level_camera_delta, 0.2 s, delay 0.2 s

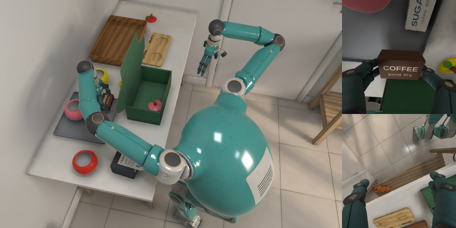R 231 1011 1015, 0 100 1, -61 0 -79, 126, tips 0 -75 146, 12 74 147, -12 74 147. L -297 1109 834, 25 97 -3, 14 0 99, 80, tips 0 51 146, 12 -45 147, -12 -45 147. Base. Camera 1968, 3 82 57, 100 -3 0

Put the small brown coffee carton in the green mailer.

L489461454499538504485t500491500i500507500m500508500 B500500500
